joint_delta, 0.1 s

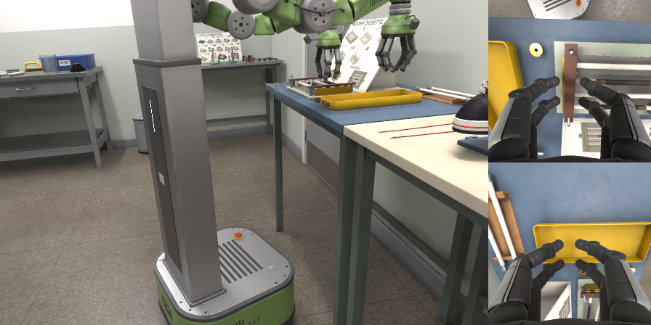R joints 11 -3 61 56 118 151 -53, 523 -280 934, 0 0 -100, -94 35 0, 17, tips 18 -16 146, 18 16 146, -18 17 146, -18 -17 147. L joints -33 -2 57 55 55 -142 -22, 461 -50 905, 0 0 -100, 34 94 0, 30, tips 18 23 147, 18 -23 147, -18 -23 147, -18 23 147. Torso joints 736. Base. Camera -435 -1000 1055, 46 82 -35, 86 -51 -6

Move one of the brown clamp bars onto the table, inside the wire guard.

R500500500500500500500501t500500500i500501500m500500500r500500500 L501506478506486518480501t500500500i500500500m500500500r500500500 B500500500
